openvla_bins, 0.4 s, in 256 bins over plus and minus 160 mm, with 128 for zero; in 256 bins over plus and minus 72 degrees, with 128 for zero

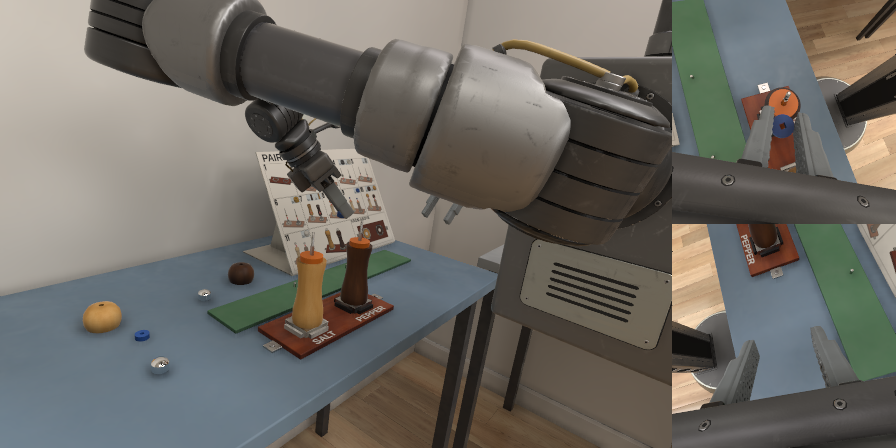R 237 -22 962, -55 81 -21, -66 -27 71, 52. L 14 -29 754, 54 73 43, 32 29 -90, 21. Camera 392, 9 -96 -28

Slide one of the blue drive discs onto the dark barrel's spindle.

128 128 128 128 128 128 120 130 128 128 128 132 129 25
